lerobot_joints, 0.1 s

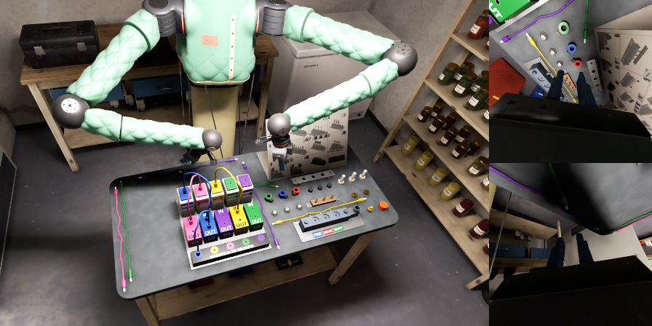R joints 76 37 -110 124 -99 107 29, 469 -176 120, -26 -55 -79, 90 -43 0, 23. L joints 98 49 -119 127 -109 80 -33, 610 228 211, 10 22 -97, -91 42 0, 26. Torso joints 860. Base. Camera 1426 -118 1210, -64 14 -76, 13 99 8
{"right_j1.pos": 76.0, "right_j2.pos": 36.6, "right_j3.pos": -110.3, "right_j4.pos": 124.0, "right_j5.pos": -98.8, "right_j6.pos": 106.8, "right_j7.pos": 28.8, "right_grip.pos": 21, "left_j1.pos": 98.0, "left_j2.pos": 48.7, "left_j3.pos": -118.6, "left_j4.pos": 126.9, "left_j5.pos": -108.5, "left_j6.pos": 80.3, "left_j7.pos": -33.5, "left_grip.pos": 24, "t1.pos": 859.5, "forward.pos": 0.0, "left.pos": 0.0, "turn_left.pos": 0.0}

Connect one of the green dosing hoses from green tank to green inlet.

{"right_j1.pos": 78.3, "right_j2.pos": 32.4, "right_j3.pos": -118.2, "right_j4.pos": 119.7, "right_j5.pos": -97.3, "right_j6.pos": 102.8, "right_j7.pos": 29.3, "right_grip.pos": 21, "left_j1.pos": 97.0, "left_j2.pos": 47.3, "left_j3.pos": -120.0, "left_j4.pos": 126.7, "left_j5.pos": -111.3, "left_j6.pos": 81.6, "left_j7.pos": -31.4, "left_grip.pos": 24, "t1.pos": 860.6, "forward.pos": 0.0, "left.pos": 0.0, "turn_left.pos": 0.0}
